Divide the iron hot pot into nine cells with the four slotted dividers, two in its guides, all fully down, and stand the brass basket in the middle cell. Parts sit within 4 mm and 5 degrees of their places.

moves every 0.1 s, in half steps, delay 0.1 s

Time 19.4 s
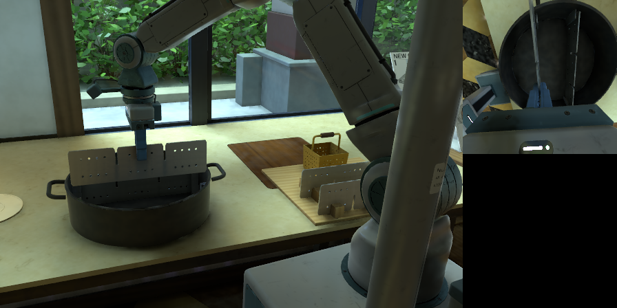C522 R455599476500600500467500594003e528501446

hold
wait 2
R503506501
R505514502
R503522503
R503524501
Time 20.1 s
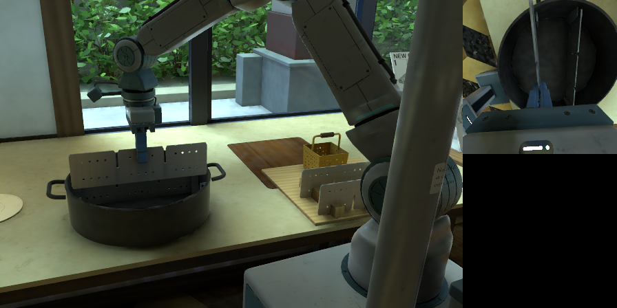C522 R455600476500600500467500594003e528501447

R500524500
R500524500
R500524500
R500528500
R500536500
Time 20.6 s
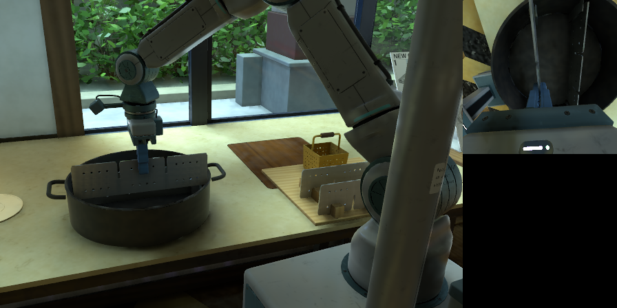C522 R455607476500600500467501594003e526504448

R500544500
R500548500
R500548500
R500542500
R500534500
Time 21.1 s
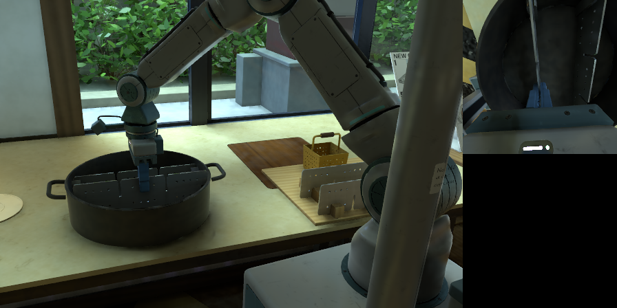C522 R455618476500600500467500594003e522508451

R501522502
R501514502
R501506502
hold
hold
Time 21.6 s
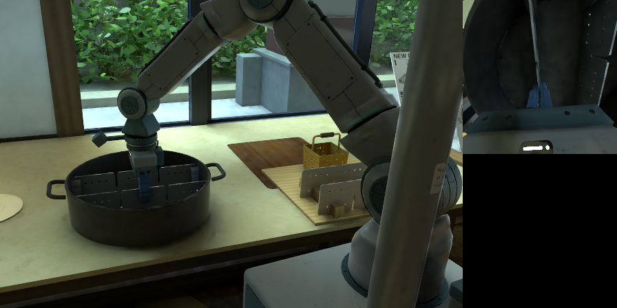C522 R455624476501600500467501594003e520511453

R500502500500500500527
R500500500
R500498500
hold
hold
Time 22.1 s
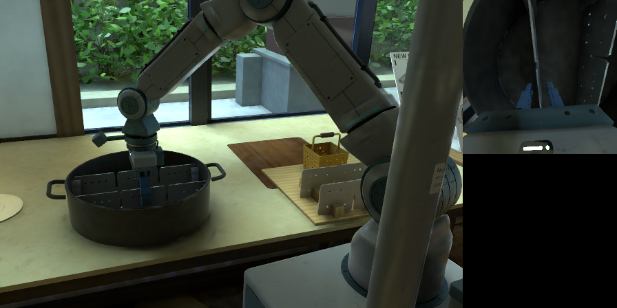C522 R455624476501600500467501594030e520511453

hold
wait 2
R500484500
R502466499
R509438500
R523420503
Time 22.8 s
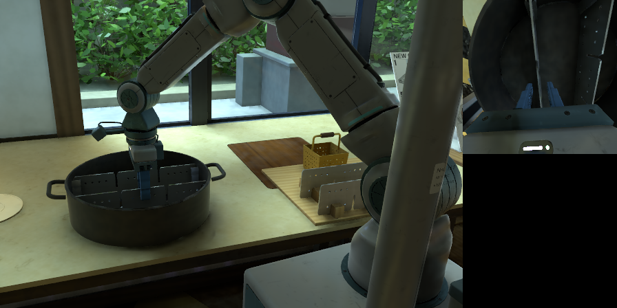C522 R456617476501600500466500594030e523507451

R551418506
R576432510
R598456514500500500500
R606476517
R610492518
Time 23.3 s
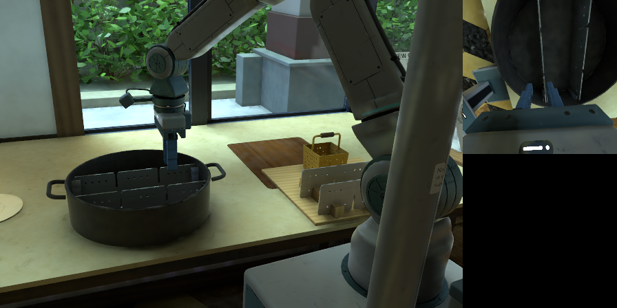C522 R473603479500600500467500594030e537496445

R610498518
R612500517
R611500515
R611500515
R612500517
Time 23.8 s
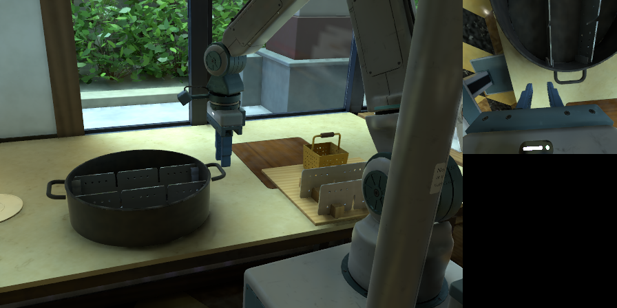C522 R505602484500600500466500594030e555487438

R612500517499498498500
R610500518
R610500518
R612500517
R612500517
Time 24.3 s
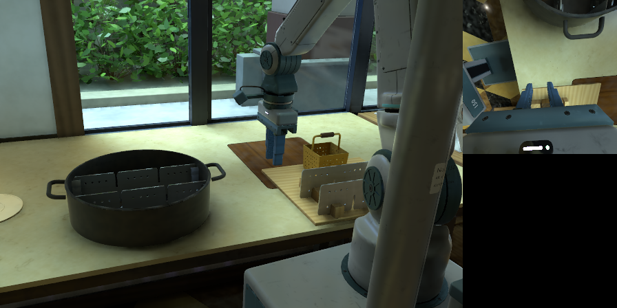C522 R534602488500600500466501594030e566483431

R612500517
R612500517
R612500517
R612502517
R612504517
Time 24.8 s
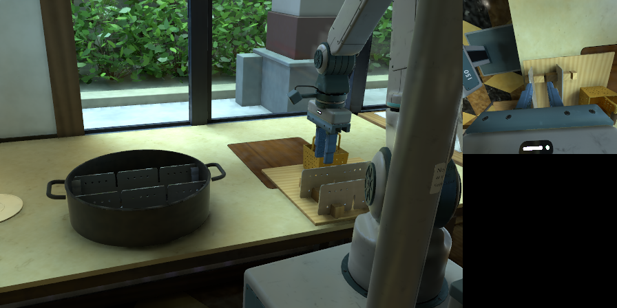C522 R563602492500600499466501594030e573483429

R610510518
R606516517
R591526513500498500500
R569532509
R541532504
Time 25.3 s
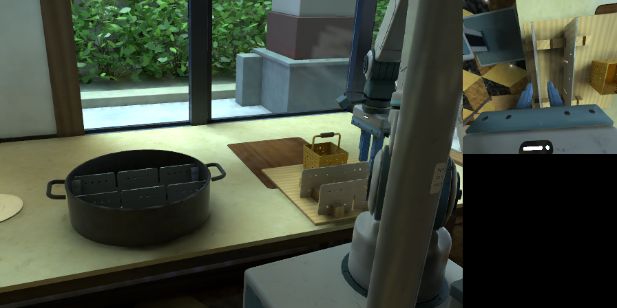C522 R588607496499600499465501594030e581485435

R519526503
R504514500
hold
hold
hold
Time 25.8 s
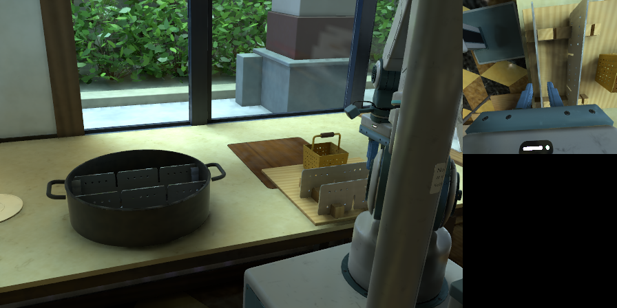C522 R590611496500600499465501594030e583486438

R500514500
R500528500
R500542500
R500548500
R500542500
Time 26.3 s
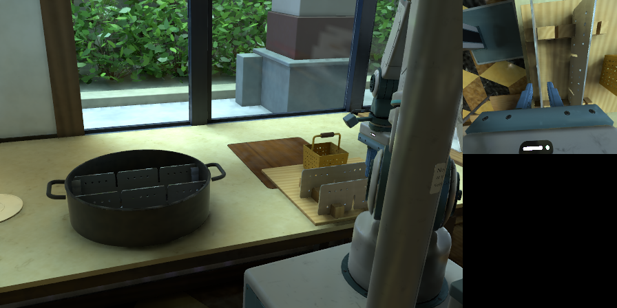C522 R590619496500600499465501594030e584489444

R500528500
R500512500
R500504500
hold
R500500500502500499470
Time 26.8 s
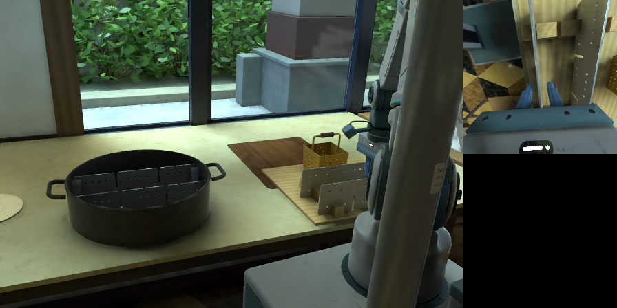C522 R590623496500600499465500594030e585491447

hold
hold
R500500500
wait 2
R500486500
R500466500
R500440500
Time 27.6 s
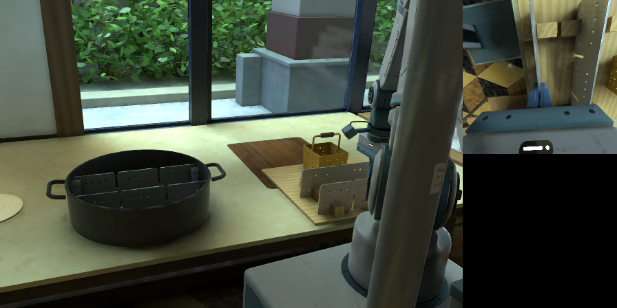C522 R590621496500600500465500594003e584489444

R497422497
R486406493498502501500
R468398488498506501500
R443410479500514500500
R420430472500524500500
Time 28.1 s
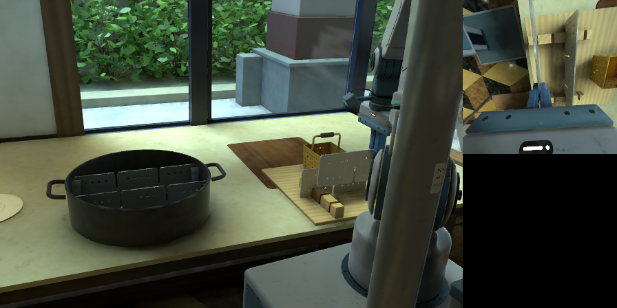C522 R586599495500600500468500595003e577482426

R404456465500530500500
R396476462498534501500
R390490463499534503500
R388496468499534503500
R389500474500534500500
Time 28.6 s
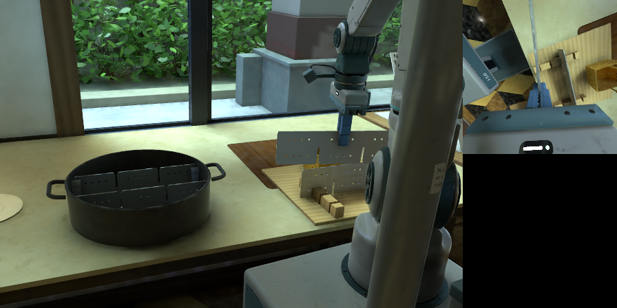C522 R563590486500600500493500600003e571480415

R386500480500536500500
R385500487499536503500
R384500489499534503500
R384500494501534502500
R385498496500534500500
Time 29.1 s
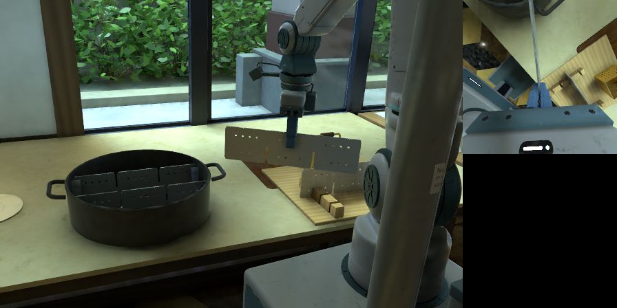C522 R530590481501600500528500596003e566481420

R384498498498536501500
R384500500499536503500
R385500502501534502500
R386498504501534502500
R385498506500536500500
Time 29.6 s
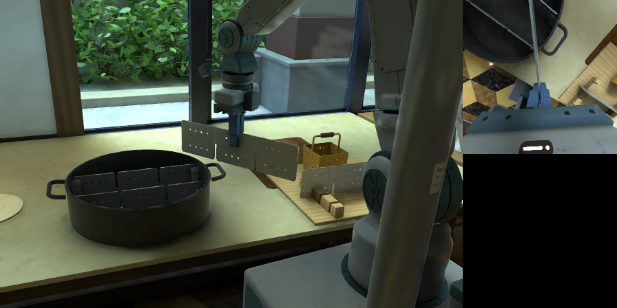C522 R500590481501600500556500583003e555485434

R385500506500536500500
R387500506501534502500
R387498506501534502500
R387498506501534502500
R385502506501534502500
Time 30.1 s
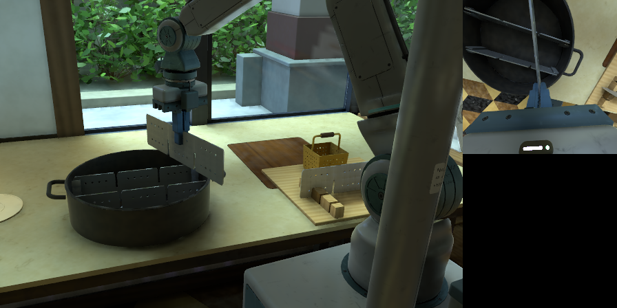C522 R473590482501600500578500563003e541493442

R387506506500534500500
R389512507500532500500
R404524505501526502500
R427530503501518502500
R458528503501510502500
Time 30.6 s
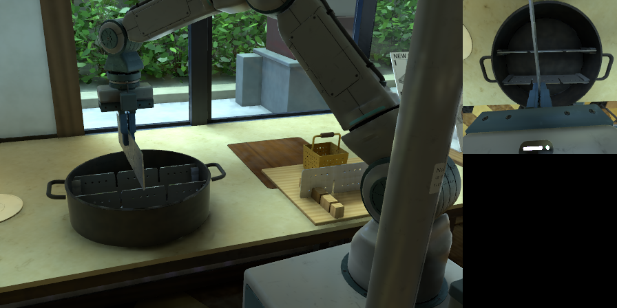C522 R442594484501600500593499536003e517510449

R481524502
R496512500
R500504500
hold
hold
R503506501
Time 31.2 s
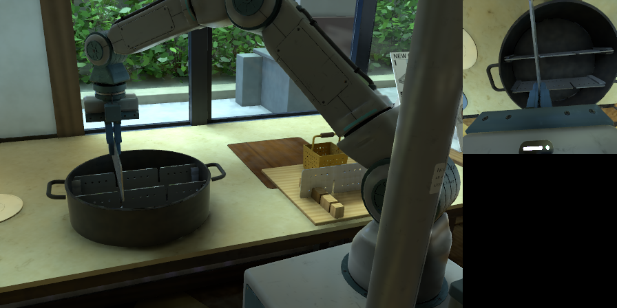C522 R438599484500600500594500534003e515513449

R503514501500502500500
R503522501
R500526500
R500534500e495514513
R500542500
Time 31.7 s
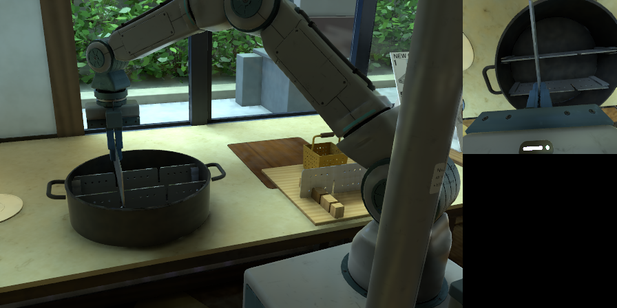C522 R438604484500600500594500533003e514515451

R501542502
R500536500
R500530500
R500528500
R500532500
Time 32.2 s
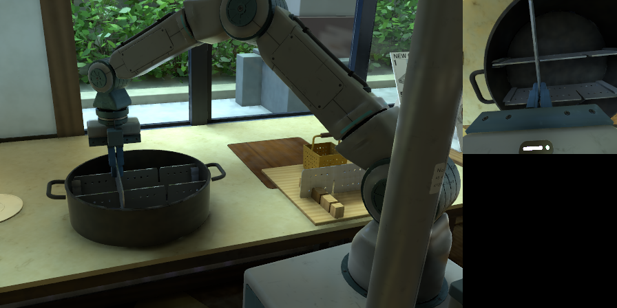C522 R438614484500600500594500533003e512519453

R500538500
R501538502
R500532500
R501522502
R501516502
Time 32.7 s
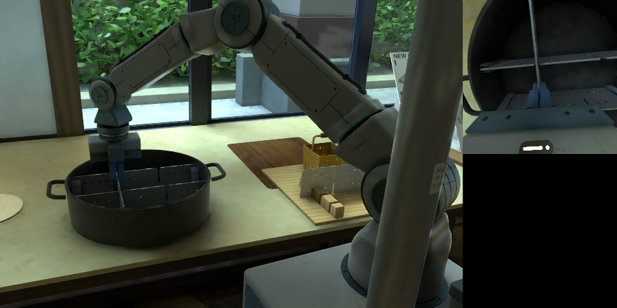C522 R438623484500600500594500533003e510522454

R500506500
hold
hold
R500502500500500500527
R500500500
hold
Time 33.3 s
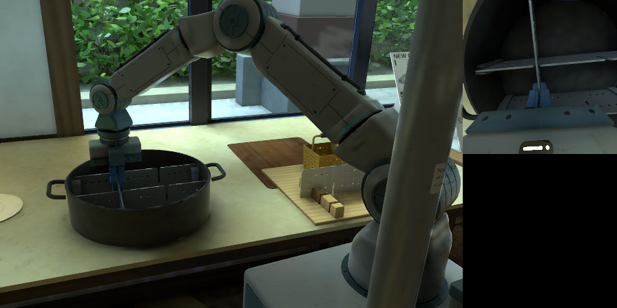C522 R438624484500600500594500533018e509523454

hold
hold
hold
R500484500
R503466501
R510436502500502500500
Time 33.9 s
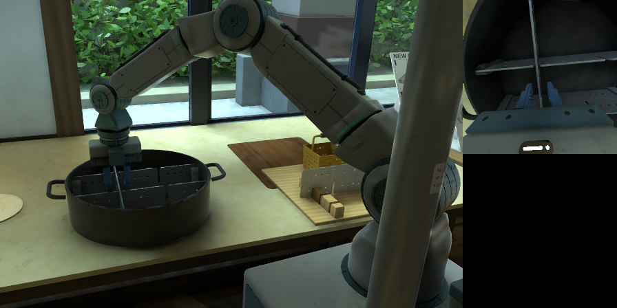C522 R438622484500600499594500533030e510521454

R521418504500506500500
R548418510500516500500
R574434516500524500500
R595456524500530500500
R604474524499534498500
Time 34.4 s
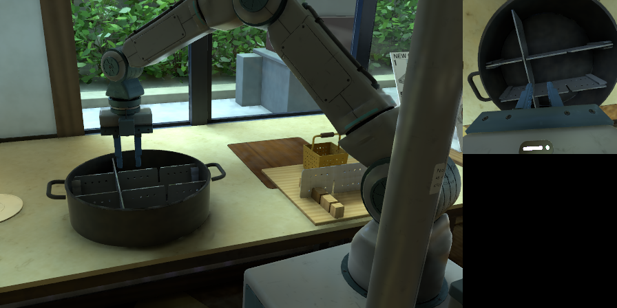C522 R450604487500600500598500521030e523506450

R609490525499534498500
R609496525500534500500
R611498526500534500500
R610500527499534498500
R610502527499534498500e553474492
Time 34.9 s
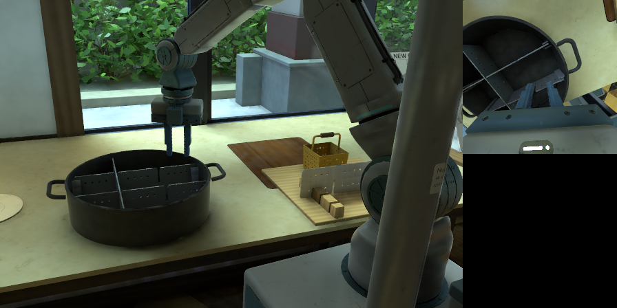C522 R479602493500600500599500489030e538496446

R609500525500534500500e553476492
R611500524500534500500
R609500525500534500500
R609500525500534500500
R610500527499534498500
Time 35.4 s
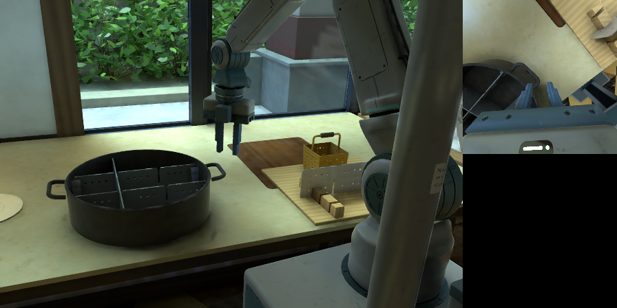C522 R507602500500600500591500459030e551490443

R609500525499532498500
R610500527500532500500
R611498526500534500500
R611500524500534500500
R609500525500534500500
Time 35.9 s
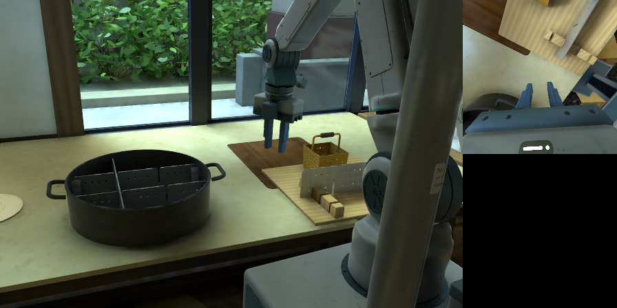C522 R536602507500600499575500434030e560488442

R609500525500534500500
R610502527499534498500
R610506527499534498500
R607510525502532499500
R604516523502532499500
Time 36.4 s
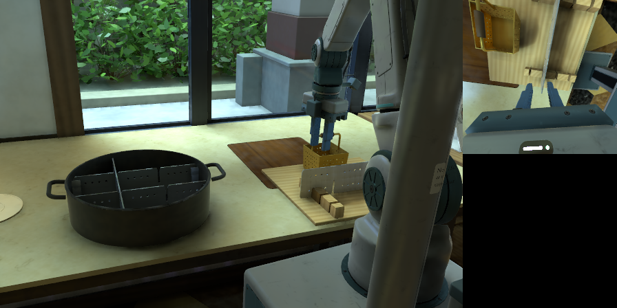C522 R562603513500600499553499415030e566488444

R589526518500526500500
R568534516499518498500
R540532511
R517526504500504500500
R504514500
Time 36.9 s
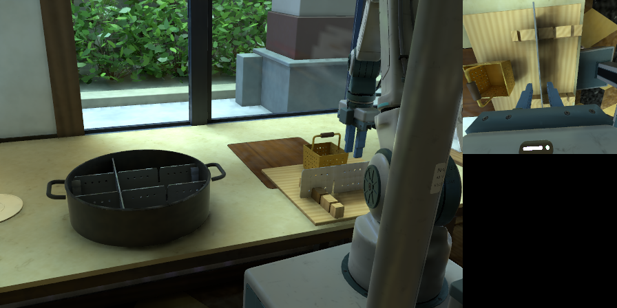C522 R582610517500600499536499407030e571493453

hold
R500500500
hold
R500502500
R500512500
R500528500
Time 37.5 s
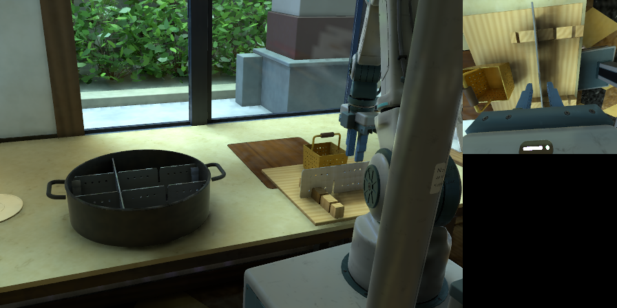C522 R583612517500600499535499406030e571493454

R500542500
R498548501e507518527
R498542501e508516523
R500528500e505512515
R500512500e501504506
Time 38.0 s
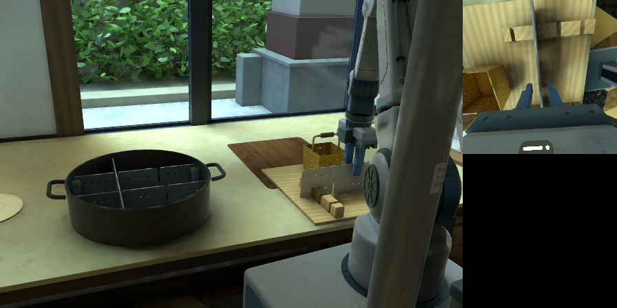C522 R582622517500600499535499406030e573498460

Re501500502
R500500500
R500500500500500500470
R500502500
hold
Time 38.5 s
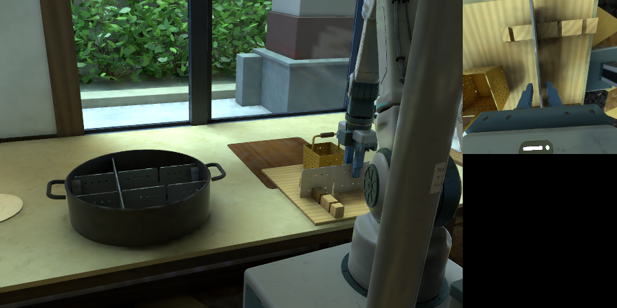C522 R582623517500600499535499406003e573498460

hold
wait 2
R500488500
R500470500
R500446500
R497426499
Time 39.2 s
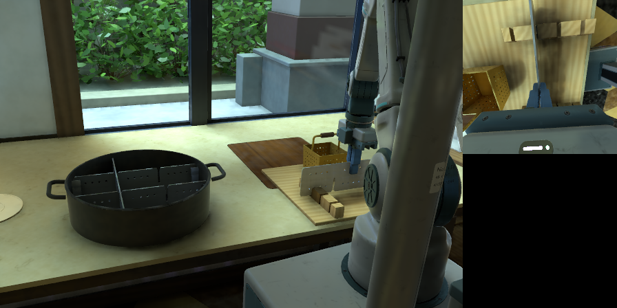C522 R582619517500600499535499406003e572495456

R489410496
R476402489500496500500
R454408481500486500500
R435424476500474500500
R419450470500466500500
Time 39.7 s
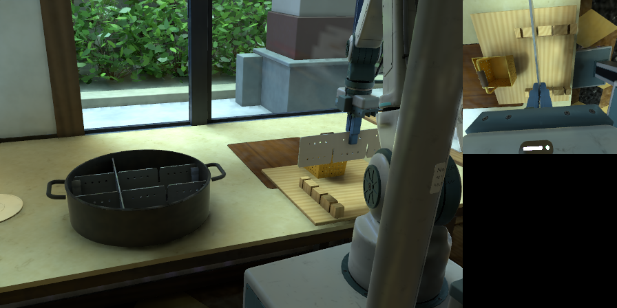C522 R576596515500600500541500409003e569487441

R411470467500464500500
R407486466500464500500
R405494467500464500500
R406498469500462500500
R405500472498462501500
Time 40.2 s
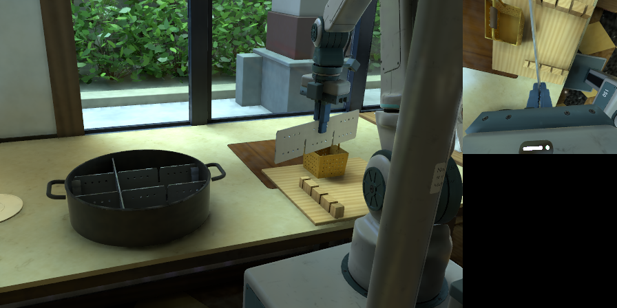C522 R552590506500600500569500427003e565484432

R404500474498464501500
R401500478500464500500
R401498478500462500500
R402498479500462500500
R401498484500464500500
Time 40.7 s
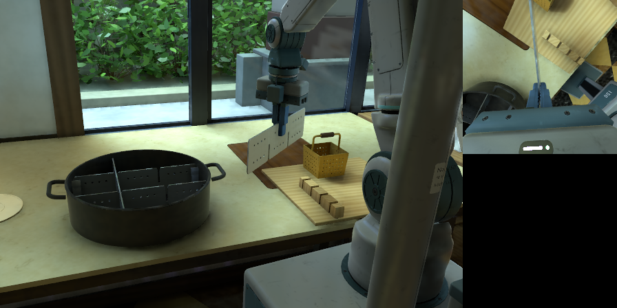C522 R527590500501600500589499455003e559485433

R401498484500464500500
R400500487501462502500
R401500488501462502500
R401498488500464500500
R399498489500464500500
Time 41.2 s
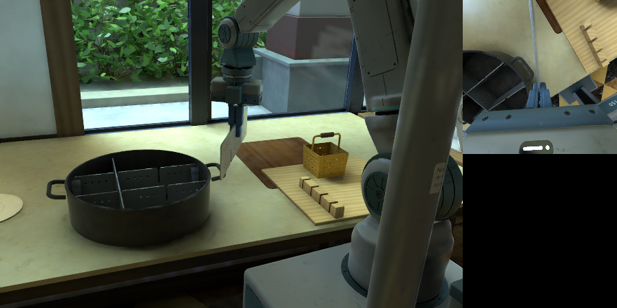C522 R503591496500600500599500484003e552487437

R399500489500464500500
R402504490500464500500e461530535
R402508490500462500500e457534536
R405514493501464502500
R418522492501472502500
